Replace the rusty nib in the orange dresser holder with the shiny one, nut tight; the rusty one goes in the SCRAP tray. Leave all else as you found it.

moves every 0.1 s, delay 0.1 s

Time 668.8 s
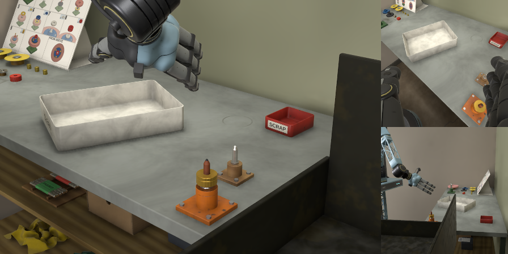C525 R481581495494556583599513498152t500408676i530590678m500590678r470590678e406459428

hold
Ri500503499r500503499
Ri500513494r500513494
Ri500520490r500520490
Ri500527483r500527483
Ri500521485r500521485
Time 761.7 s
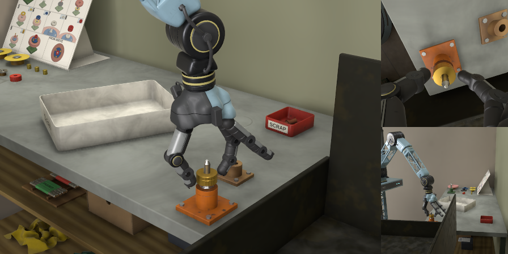C525 R509634490507600505578491562049t500463676i530624657m500535678r470622660e431484450

R501500499501450501500
R501500499501449500500
R501500499501449500500r500503497e513516465
R501500500500449500500
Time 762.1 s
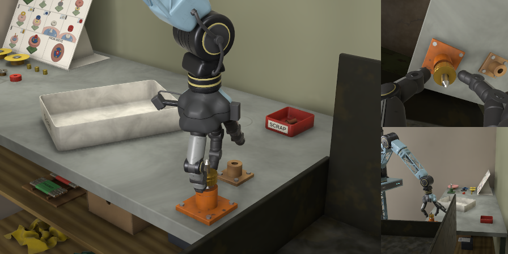C525 R509634490502600508517492598049t500463676i530624657m500535678r470621660e436489436

R501500500500449500500
R500500501501449500500r500503497
R501500501501449500500
R501500500500449500500r500503497
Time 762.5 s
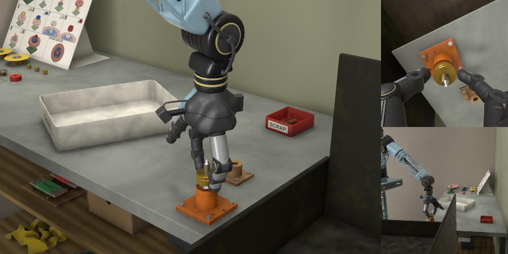C525 R509634490496600507448492585049t500463676i530624657m500535678r470619662e441496426

R501501500500449500500r500503497
R500500501500449500500r500503497
R500500500500450500500r500503497e508518488
R500500501500450500500r500503497
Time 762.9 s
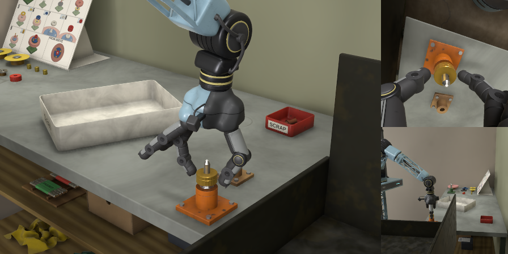C525 R509634490492600502404492528049t500463676i530624657m500535678r470617663e444503421

R500500501500450500500e509524483
R500500501500453500500r500505496e508523482
R500500500500460500500r500506495
R500500501500476500500r500506495
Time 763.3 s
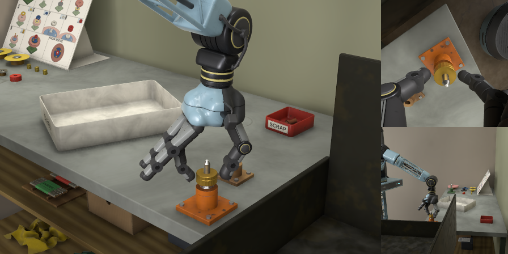C525 R509634490492600497408491462049t500463676i530624657m500535678r470617664e447511415

Rr500505496
R499500500r500505496
Rr500504496
hold
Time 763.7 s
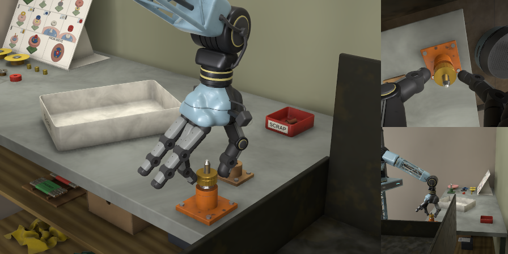C525 R509634490492600496414491449049t500463676i530624657m500535678r470623659e448512415

Rr500503497
Rt500502500m500499500r500504497
Rt500505500m500496500
Rt500505500
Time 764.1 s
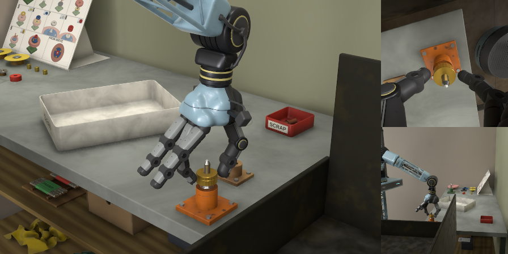C525 R509634490492600496414491450047t500464676i530624657m500534678r470623659e448512415

R500500500500501500500t500505500m500496500
R500500500500502500500t500505500m500496500
R500500500500504500500t500505500m500496500
R500500500500509500500t500503499m500496499
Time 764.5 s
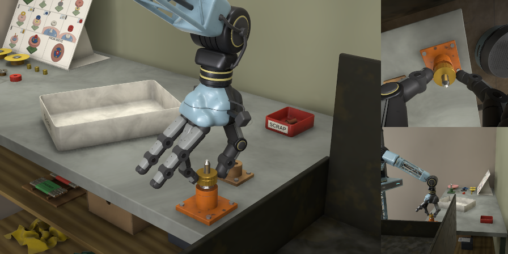C525 R509634490492600496413491451038t500469676i530624657m500530678r470625657e448511415

R500500500500522500500t500509497i500495504m500486496r500495504
R500500500500535500500t500515495i500493506m500476492r500493506
R499500499500544500500t500516494i500492506m500474491r500493506e493481514
R500500499500549500500t500517495i500492506m500474491r500492506
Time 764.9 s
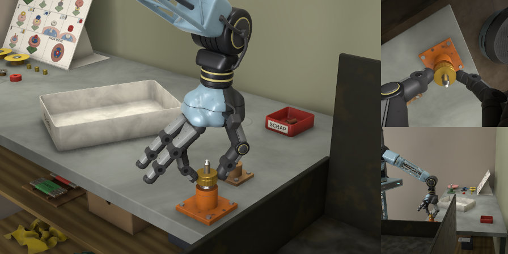C525 R509634490491600499402491485035t500471675i530619661m500528677r470620661e446507418

R500499500499551500500i500492506r500492506
R500500499500551500500t500517495i500492505r500492506
R500500500500551500500i500492505r500492505
R499499500500551500500i500492505r500492505
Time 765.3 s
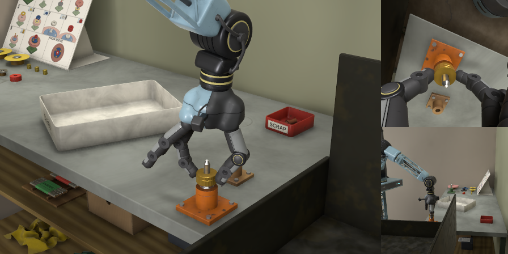C525 R509634490493600504416492553034t500471675i530609669m500529677r470610668e442499424

R499500500500551501500i500492505r500493504
R500500500500551500500i500492505r500493504
R500500500500551500500
R500500500500551500500
